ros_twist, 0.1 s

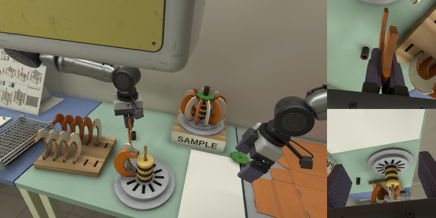R 181 -312 196, 0 34 -94, -100 0 0, 94. L 283 75 167, 0 0 -100, -52 85 0, 6. Base. Camera -245 -170 577, 84 19 -52, 25 -97 6

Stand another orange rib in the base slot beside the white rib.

right_twist: {linear: {x: 0.000, y: 0.000, z: 0.000}, angular: {x: 0.00, y: 0.00, z: 0.00}}
right_gripper: {position: 0.094}
left_twist: {linear: {x: -0.116, y: -0.108, z: -0.075}, angular: {x: -0.03, y: 0.00, z: 0.55}}
left_gripper: {position: 0.000}
cmd_vel: {linear: {x: 0.000, y: 0.000}, angular: {z: 0.00}}
